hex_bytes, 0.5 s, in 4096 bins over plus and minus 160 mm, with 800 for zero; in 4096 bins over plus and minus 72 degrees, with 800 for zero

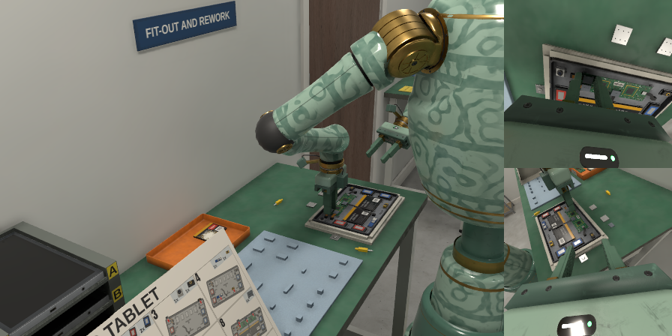R 366 612 1390, -71 51 -49, -57 0 82, 50. L 190 684 1201, -1 100 0, 55 0 83, 24. Base. Camera 717, -2 41 91, 100 5 0

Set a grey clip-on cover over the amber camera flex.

8008008008008008008AA80A80378E800800800C8C800800800
